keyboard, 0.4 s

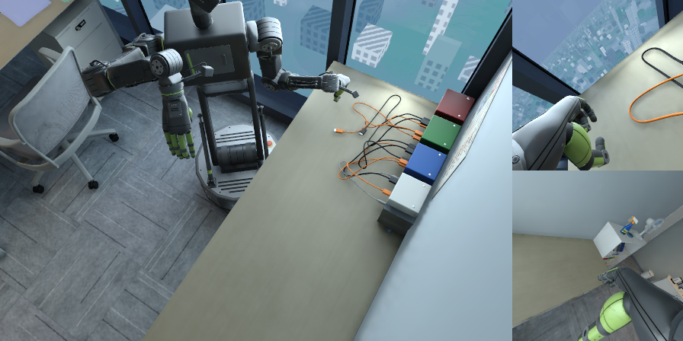R -271 1001 611, 0 100 0, 10 0 -100, 96, tips 15 -12 123, 21 106 124, 4 106 125, -13 107 122, -28 104 102. L 248 1493 1094, -1 100 3, -53 2 -85, 17, tips 17 -24 106, 17 -69 108, 6 -44 74, -10 -40 66, -22 -39 59. Base. Camera 1526, -7 89 44, 100 8 0

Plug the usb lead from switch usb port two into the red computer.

L> a1 r3 s4 e4 j1
